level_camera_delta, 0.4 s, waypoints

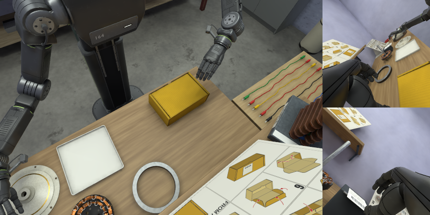R -392 666 -20, 47 57 -67, 33 -82 -47, 33, tips 12 17 105, 18 62 105, 3 62 105, -10 63 102, -23 65 92. L 197 559 467, -20 93 -31, 50 37 78, 59, tips 12 -3 104, 18 -76 105, 3 -75 106, -10 -76 102, -23 -77 91. Base. Camera 778, 5 88 48, 100 -6 0

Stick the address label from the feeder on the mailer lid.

R521532472496500498499t500500499i500500500m500500500r500500500l500500500 L500500500500500500501t500499500i500501500m500500500l500501501 B500499500
